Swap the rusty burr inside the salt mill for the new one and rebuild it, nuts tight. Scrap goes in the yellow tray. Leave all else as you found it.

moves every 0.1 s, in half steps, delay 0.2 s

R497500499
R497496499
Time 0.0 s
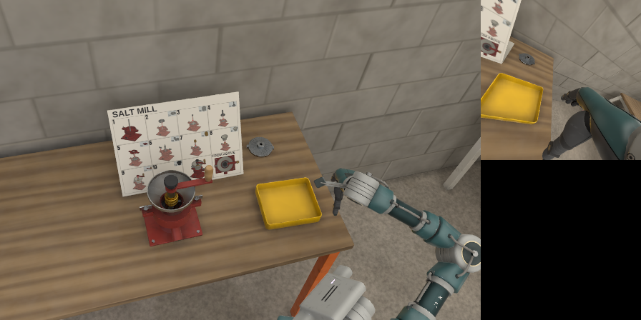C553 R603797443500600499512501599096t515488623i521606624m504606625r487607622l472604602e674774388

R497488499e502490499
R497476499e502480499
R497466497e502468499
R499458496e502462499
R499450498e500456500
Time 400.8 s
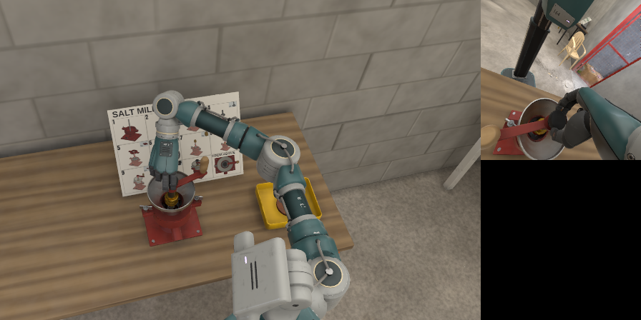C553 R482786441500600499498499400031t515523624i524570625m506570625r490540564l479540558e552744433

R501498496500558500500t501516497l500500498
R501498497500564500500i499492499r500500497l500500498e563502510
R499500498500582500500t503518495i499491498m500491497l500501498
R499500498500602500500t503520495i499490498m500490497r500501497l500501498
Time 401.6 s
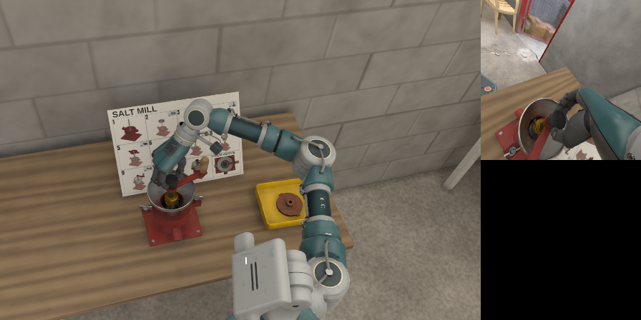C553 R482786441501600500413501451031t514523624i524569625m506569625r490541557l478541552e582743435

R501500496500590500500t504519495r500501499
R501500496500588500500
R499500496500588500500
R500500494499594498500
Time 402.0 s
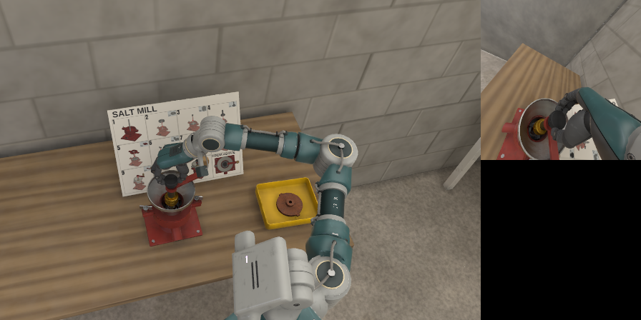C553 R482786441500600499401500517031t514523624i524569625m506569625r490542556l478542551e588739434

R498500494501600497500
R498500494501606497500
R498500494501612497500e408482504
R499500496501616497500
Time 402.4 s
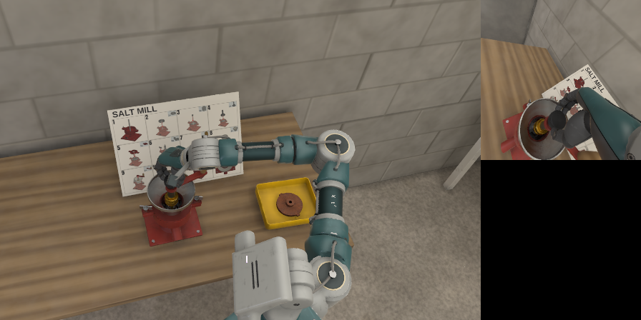C553 R482786441499600499434500575031t514523624i524569625m506569625r490542556l478542551e580736435

R499500496501616497500e392486493
R498500494499616498500e390468483
R498500494499616496500e395440471
R498498494499592496500t502510498i499495499m500495498e417440469
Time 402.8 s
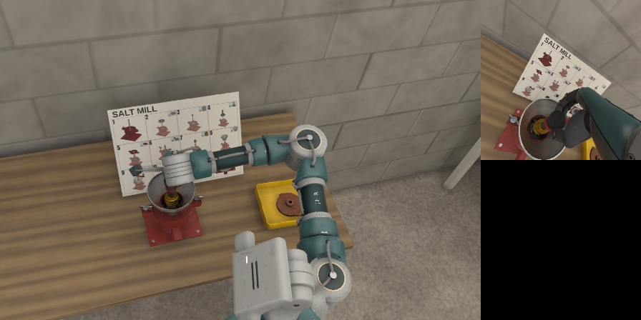C553 R482786441499600499499501600031t514523624i524569625m506569625r490542556l478542551e564734435

R499498496501550497500t499500500i500499500m500499500e452460478
R499498496499506498500t500499500i500501500m500501500e490470489
R499498496499468498500t501498500i500501500m500501500e516478499
R501498496500446500500t501498500i500502500m500502500
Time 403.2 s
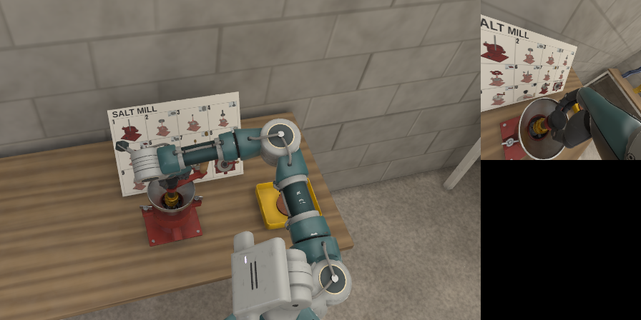C553 R482786441499600500558500581033t513522624i524570626m506571625r490542556l478542551e549722429

R501500496500440500500t500497500i500502500m500502500
R499500496500428500500t500495500i500506500m500506500r500500503l501498502
R499498498500408500500i499505500r500499504l501498503
R501498497501392502500m500503500r500498508l500498506
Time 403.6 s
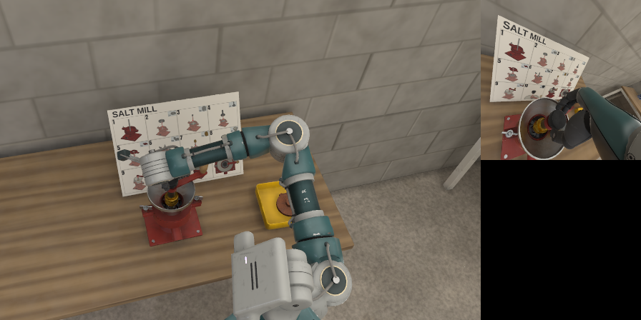C553 R482786441500600499530501595038t514520624i525573626m506573626r490542556l478542551e555720431

R501498497501386502500i499500500e607520509
R501498497501390502500l500499503
R499498498501396502500t501500500r500500502l501500502
R499500498501404502500e567524498
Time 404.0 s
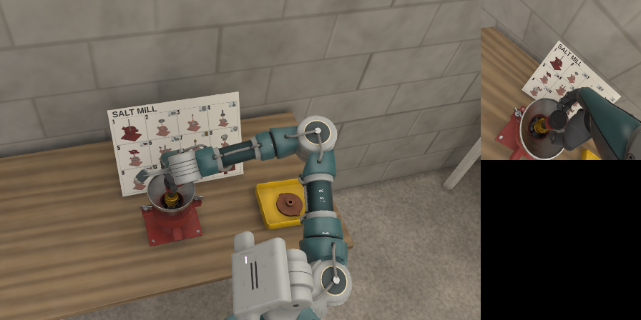C553 R482786441501600499450501587046t514517624i523578626m506578626r490540564l478539557e578724433

R500500500501412502500r500500501l500500502
R500498500501418502500l500500501
R500498500501420502500
R499498498499420503500e496546508
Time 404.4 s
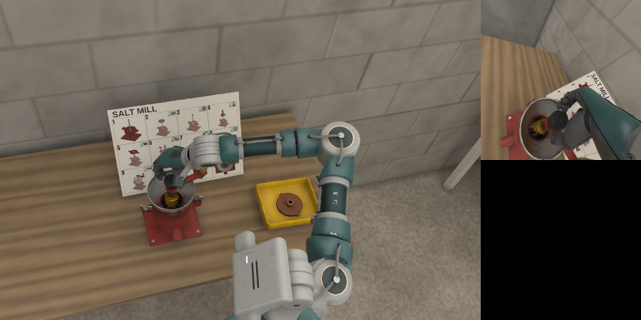C553 R482786441501600500410501543046t515516624i523577626m506578626r490540565l479539559e586727433

R499500498500418500500e481566511
R499502498500412500500e464586512
R499502498500400500500
R501500497500390500500
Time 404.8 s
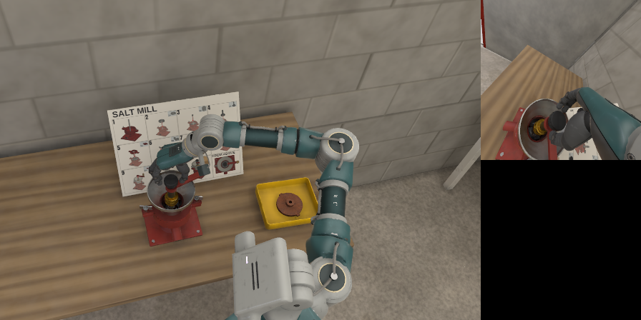C553 R482786441500600500401500487046t515516624i523577626m506578626r490540566l479539559e586736434

R499498496500384500500
R499500496500384500500t500505500i500494500m500494500
R499500496502384499500
R501498496502404499500i500494500m500494500e399488484
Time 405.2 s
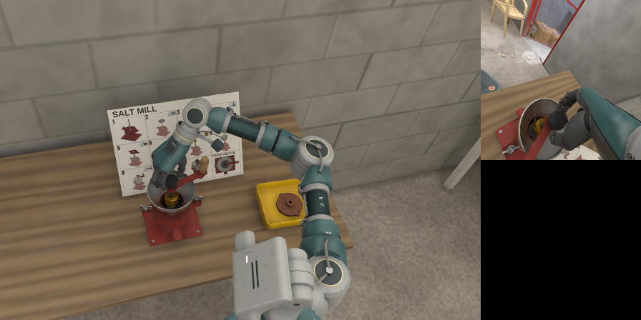C553 R482786441500600499437499423046t515516624i523577626m506578626r490540566l479539559e571746436

R501496496502444499500t500504500i500494500m500494500
R501496497504480499500t500499500i500494500m500494500
R502498499503496497500i500498500m500494500
Rt500504499i500496499m500498499
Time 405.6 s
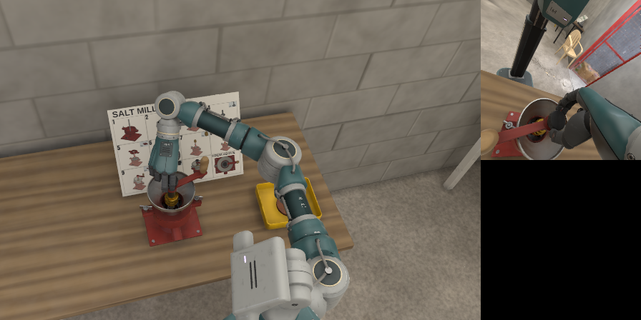C553 R481786441499600498498498400034t515520625i523570626m506569626r490540566l479539559e552745433

Rt500513498i499493498m500495498r500500498l500500499
Rt501520496i499489497m500491496r500500497l501500497
R501500497502512499500t501520496i499487497m500490496
R501500497502534499500m500489496r500500497l501501497
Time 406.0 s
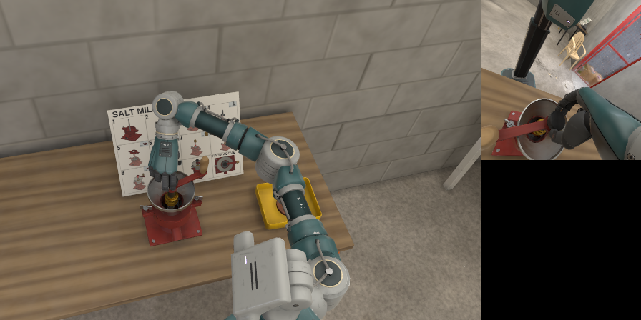C553 R481786441500600499498499400033t515521624i524569626m506568626r490540565l479539559e551745433

R501500497500552500500t502519495m499490496r500500497
R501500497500560500500l500500498e556506510
R502500499500570500500t504520495r500500497l500500498
R502500499502592499500e589500507
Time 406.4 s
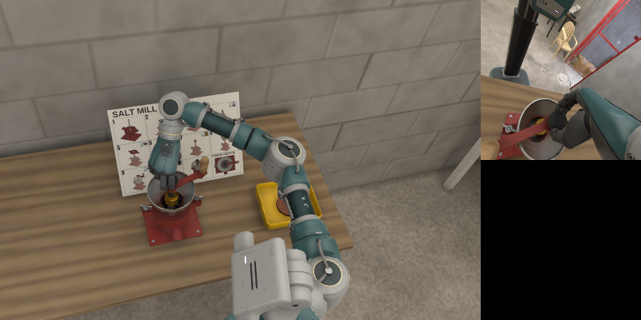C553 R481786441500600499473499404031t513522624i525568626m506568625r491540561l479540555e560747435

R501500497500608500500t505519495r500501497l500501498
R501500497500612500500e599484497
R501500497501608502500
R503498497501600502500i497488496r499501499l500501499
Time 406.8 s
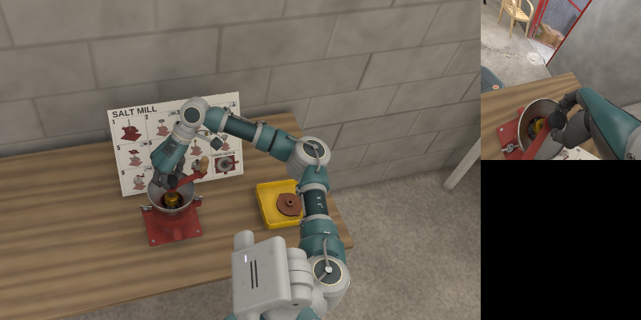C553 R481786441500600499419500441031t514522624i525568626m506568625r491540558l479540553e579745436

R502498495500594500500
R501500496500590500500
R501500496500590500500r500501499l500501499
R502500493500590500500
